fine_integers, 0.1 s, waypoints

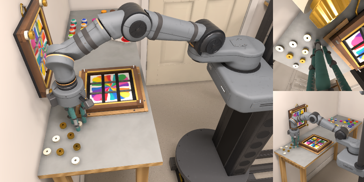R 697 100 14, 0 0 -100, 0 -100 0, 33. Camera 544 667 700, -9 -72 -69, -99 12 0
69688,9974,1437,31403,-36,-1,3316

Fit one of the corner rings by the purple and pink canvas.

69700,9978,1484,31409,-30,-67,1455
